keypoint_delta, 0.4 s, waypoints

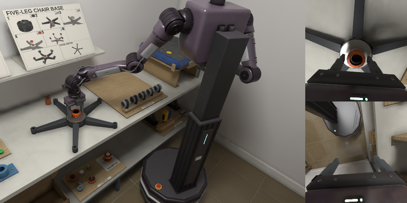R 482 785 1435, 0 100 0, -66 0 76, 110. L -342 884 1045, -1 100 0, 68 0 73, 68. Base. Camera 961, 8 58 81, 99 -13 0

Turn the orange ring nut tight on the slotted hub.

R501500500500501501498500500 L500499500483501483515501518 B500500500
